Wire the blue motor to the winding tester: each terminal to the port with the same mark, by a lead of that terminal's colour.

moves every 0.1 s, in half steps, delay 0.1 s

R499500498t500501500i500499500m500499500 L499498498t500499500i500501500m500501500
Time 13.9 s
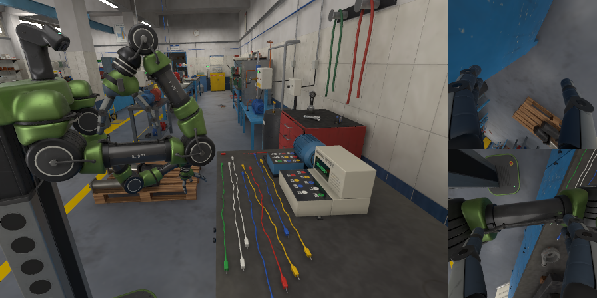C521 R430543411500600500593500536126t500425646i512574647m488574647e475567428 L447688582536588532415545472126t500575645i512426647m488426647e375644517

R497498500496498505500t500509500i500491500m500491500 L499492498503500498500t500491500i500509500m500509500
R497494502489496516500t500512500i500488500m500488500 L497484500505500494500t500488500i500512500m500512500
R498488507478490534500t500511499i500489499m500489499 L497470500510502487500t500489500i500511500m500511500
R498484514464484552500t500510499i500490499m500490499 L494452499516502481500t500489500i500511500m500511500
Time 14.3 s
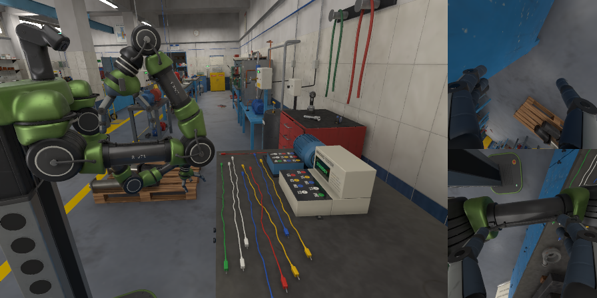C521 R430543411492600495592509538108t500437646i512562647m488562647e473570430 L447686582539586534417548473108t500564646i512438647m488438647e373645516

R501484522451480564500t500511500i500489500m500489500 L493438500521502474500t500489500i500511500m500511500
R504484529442476569500t500512500i500488500m500488500 L491430502524502472500t500489500i500511500m500511500
R508490537438472567500t500512500i500488500m500488500 L487426502524502472500t500489500i500511500m500511500
R510494543434470565500t500512500i500488500m500488500 L486426505524500472500t500489500i500511500m500511500
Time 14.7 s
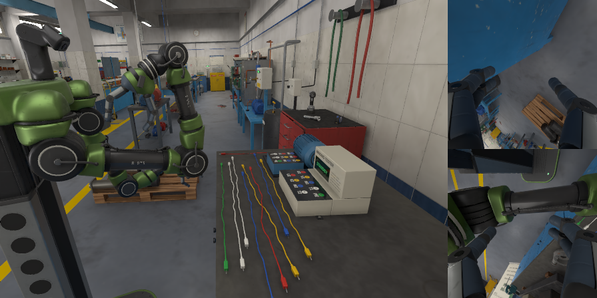C521 R430540415461585465576551539080t500451645i512548647m488548647e464587440 L447676583550575542424562480082t500550646i512451647m488451647e367647511

R509502546431468562500t500512500i500488500m500488500 L482426509524500472500t500489500i500511500m500511500
R509506548429464556500t500512500i500488500m500488500 L480426513522498473500t500489500i500512500m500512500
R506512551427462550500t500512500i500488500m500488500 L476426518524498475500t500489500i500512500m500512500
R504516552425458547500t500506499i500496499m500496499 L471428522522496476500t500496500i500503500m500503500
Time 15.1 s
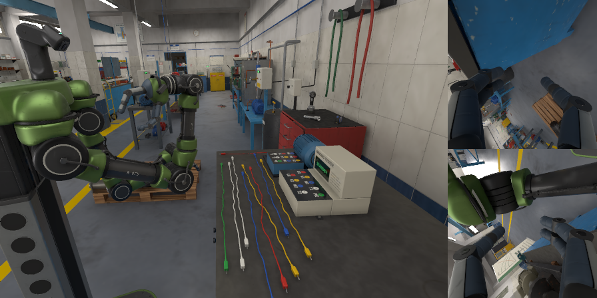C521 R431540421449549429548584524051t500465646i512534647m488534647e447608446 L444664585560561551434574489054t500537646i512465647m488465647e361649506

R502520553424456542500t500521494i500484496m500484496 L468432527523494478500t500486497i500510498m500510498
R502522553423454538500t500505499i500496499m500496499 L463436528523492478500t500495500i500505500m500505500
R502522553422450533500t500519494i500484497m500484497 L458438531523492480500t500486497i500511498m500511498
R502522553423448531500t500493503i500504502m500504502 L455442534521490482500t500473489i500523493m500523493
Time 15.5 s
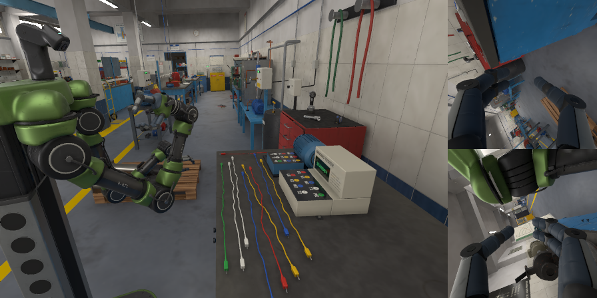C521 R432542430464503407525597494026t500480642i512523644m488523644e426627442 L439654590565547560444583496036t500526645i512473646m488473646e356650503

R502522553425444527500 L451444534521490484500t500503501i500499501m500499501
R504522555426442525500 L449448536521488484500
R506520558428440524500 L445448536522488486500i500488503m500488503
R508520561430438523500 L445450536520486487500
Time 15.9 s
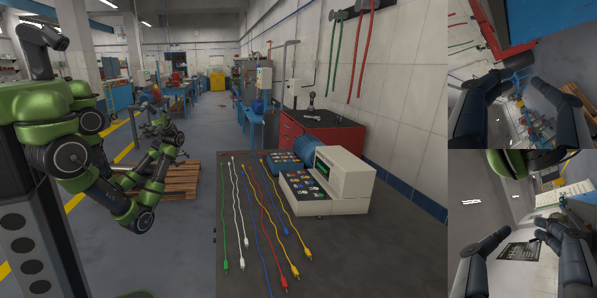C521 R434544439497461408519590461039t500472645i512528646m488528646e408641429 L431645596565534568451587503036t500527645i512474647m488474647e352650500

R512522566431436522500 L442452536519486488500
R513522570432434523500 L440454537519486488500
R514526575435432524500 L439458536519486488500
R515528579438432527500 L436458535520486490500
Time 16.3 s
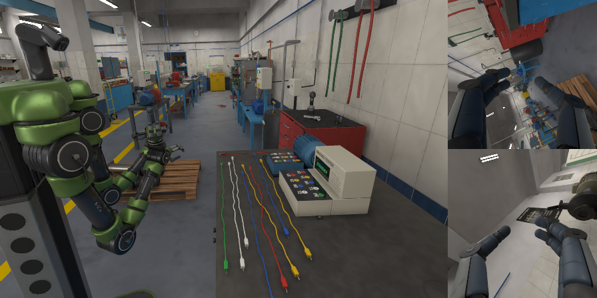C521 R437547451533432434527574438040t500471645i512528646m488528646e396648413 L422638603561523576457590508040t500529646i512472646m488472646e350650498

R514532582439432528500 L435458534518484491500
R515536586441432532500 L435458534518484491500
R513540590445430534500 L436458531518484491500
R511546594448432537500 L434460529518486491500
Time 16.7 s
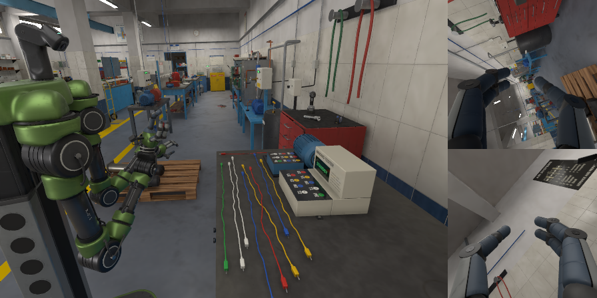C521 R440552466562425476542557430040t500471645i512528646m488528646e390650398 L411631608555512582460591514040t500529646i512472646m488472646e348650496

R506552598449432538500 L432458529520486493500
R502556599449432538500 L432458529520486493500
R497562600450434543500 L432460526518484494500
R496568598449438548500 L431460525518484494500
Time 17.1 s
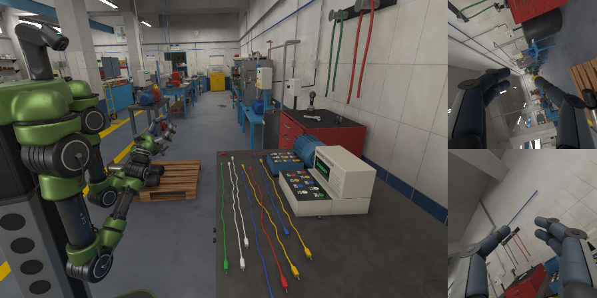C521 R442561483577440522557548433040t500471645i512528646m488528646e387650391 L401625613549501587462590520040t500529646i512472646m488472646e347650494

R493574598448440554500 L430460523519484496500
R491582597449442558500 L428460521519484496500
R487584595448444564500 L427460520519484496500
R487586592446446568500 L429458519519484496500
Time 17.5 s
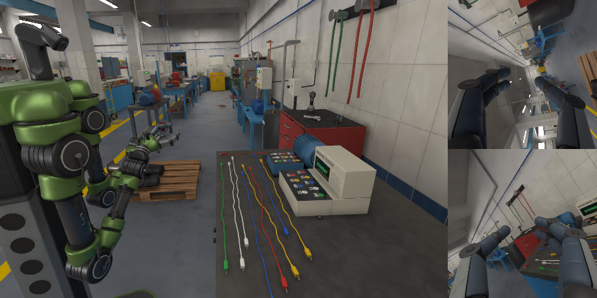C521 R441574500577476559562549439040t500471645i512528646m488528646e388650393 L390618617542491590463589526040t500529646i512472646m488472646e347650492

R486584591443452570500 L428458517519484496500
R486582588440456573500 L429458516520484497500
R489576586437462572500 L428460514520486497500
R494574585433468573500 L427460513519486498500
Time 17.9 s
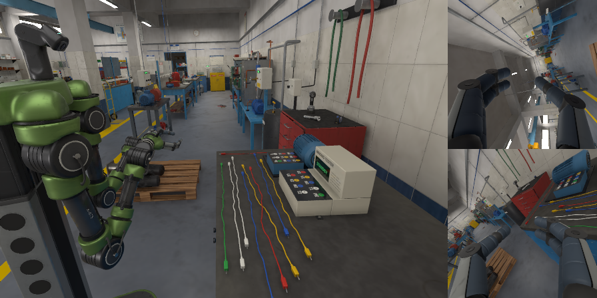C521 R439589516559525577558553438040t500471645i512528646m488528646e395649410 L378612620534481592462586532040t500529646i512472646m488472646e347650491

R501568584426474571500 L426460511519484498500
R508564587421480567500 L426458508519484498500
R511558587417484565500 L426458508519484498500
R512554586413488561500 L425458507519484498500
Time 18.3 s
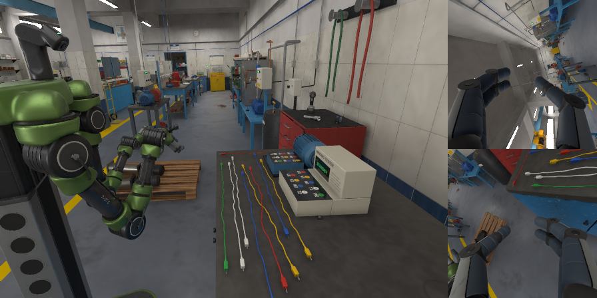C521 R439601531531572562547545424040t500471645i512528646m488528646e408638436 L366605622526471592459583538040t500529646i512472646m488472646e348650491

R513550583410492557500 L425460507517484500500
R512548579411494552500 L425462504516484501500
R509542568418496544500 L430466503514484502500
R505538554429498536500 L438474501511486502500
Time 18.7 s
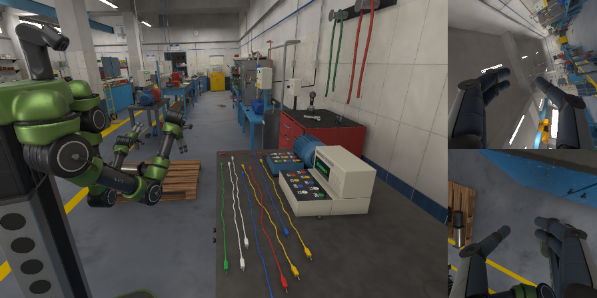C521 R440610543503598520541517410040t500471645i512528646m488528646e419617458 L355599624519463591456580541040t500529646i512472646m488472646e348650492

R502528536445498526500 L450482500508488501500
R499520518463500518500 L464488499
R498512507478500511500 L476492498
R498506501 L488496497502498499500
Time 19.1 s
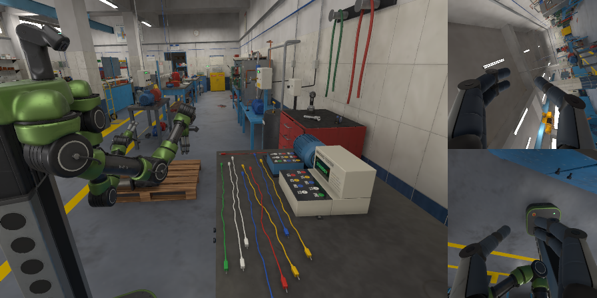C521 R441614548491600495541499409040t500471645i512528646m488528646e422605466 L349597624515460591453578542040t500529646i512472646m488472646e348650492

hold
hold
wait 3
L498496497
R498498494 L496494495
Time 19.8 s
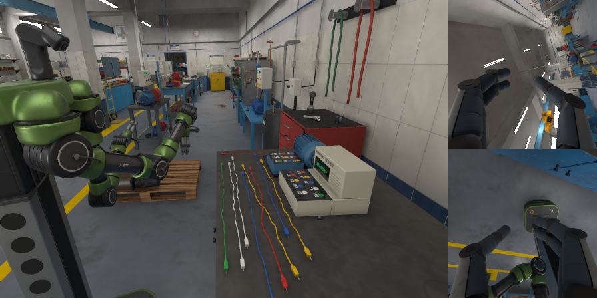C521 R440615548490599492541497409040t500471645i512528646m488528646e422602468 L348597624514460591453578542040t500529646i512472646m488472646e348650492

hold
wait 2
L499498496
hold
hold
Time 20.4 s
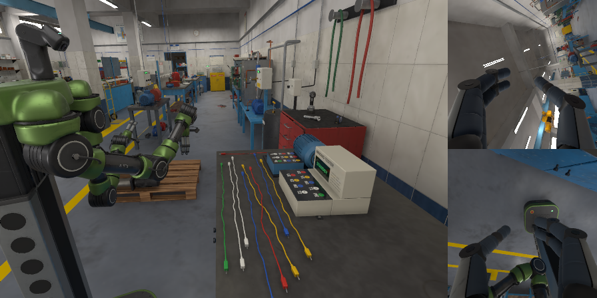C521 R440615547490599493541497409040t500471645i512528646m488528646e422603467 L347597624514460591453578542040t500529646i512472646m488472646e348650492

R498494497 L498494497
R498482497e501484502 L498484497e500486503
R498466497e501466502 L498468497e501468502
R499448498e501448502 L499448498e500452503
R498434497e502438503 L498434497e500444507
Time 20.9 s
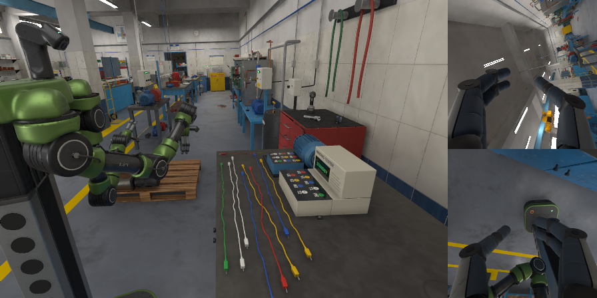C521 R440612548490599493541497409040t500471645i512528646m488528646e422599468 L347594624514460591453578542040t500529646i512472646m488472646e349647493

R499432496e502436503 L498430497e500442507
R499432496e502436503 L499432496e499442506
R500440497e501438502 L500438497e500442503
R499440498e501440502 L500442497e500442500
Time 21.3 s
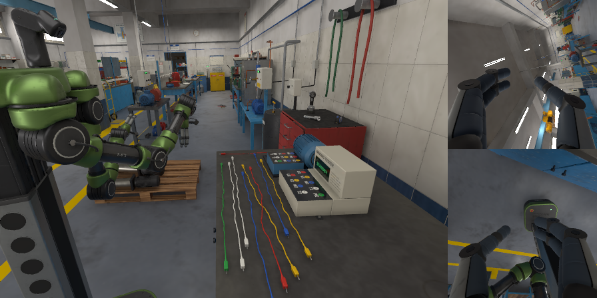C521 R440603547490599493541497409040t500471645i512528646m488528646e422591468 L347585624514460591453578542040t500529646i512472646m488472646e348640493

R498442497e501440502 L498440497e500442503
R498442497e500442500 L498442497e500442500
R498444497e500442500 L498444497e500442500
R498454497e499448498 L498454497e500442493
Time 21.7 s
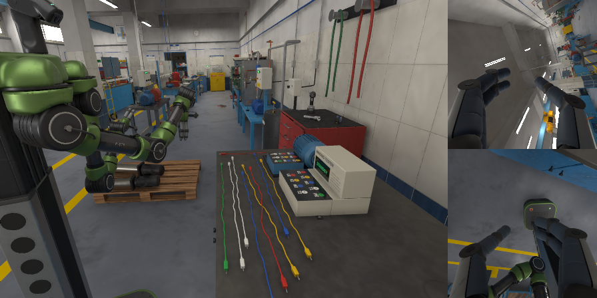C521 R440593548490599493541497409040t500471645i512528646m488528646e422582468 L347575624514460591453578542040t500529646i512472646m488472646e348631493

R499468496e499462498 L499468496e500458493
R499484496
hold
L499496498
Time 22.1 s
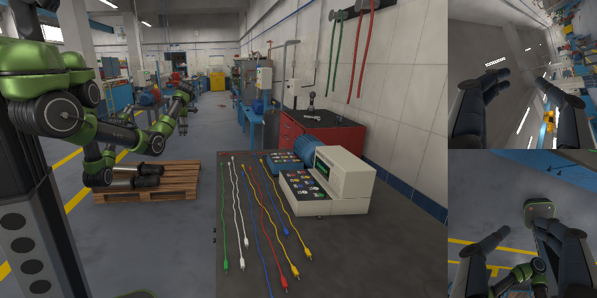C521 R440588547490599492541497409040t500471645i512528646m488528646e422575467 L347570624514460591453578542040t500529646i512472646m488472646e348623492

hold
hold
hold
hold
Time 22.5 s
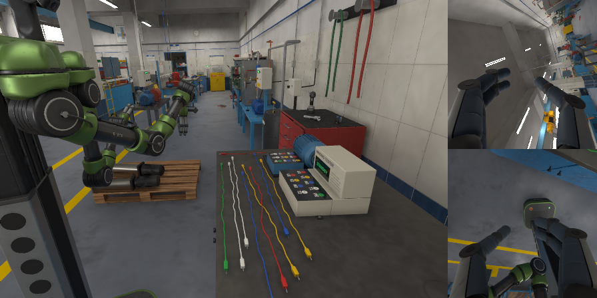C521 R440588548490599493541497409040t500471645i512528646m488528646e422575467 L347570624514460591453578542040t500529646i512472646m488472646e348623492

B501503499
B504508496
B508516492
B512524488
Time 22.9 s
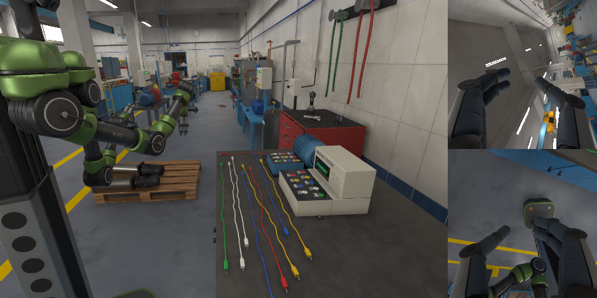C521 R442587549490599493539498408040t500471645i512528646m488528646e423575470 L350569627515460590454578542040t500529646i512472646m488472646e349623496

B515532484
B518539481
B521544478
B524549476
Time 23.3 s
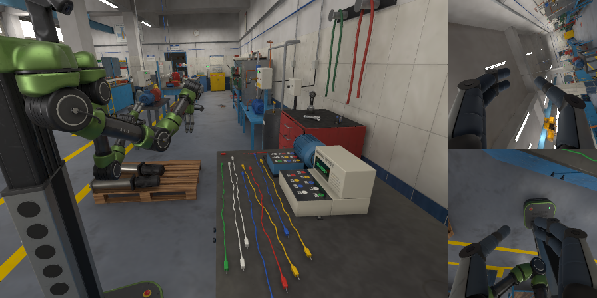C521 R450587562489599493534497406040t500471645i512528646m488528646e426575484 L362570645520460589456578545040t500529646i512472646m488472646e354623514

B526552474
B527555472
B528557471
B529559471
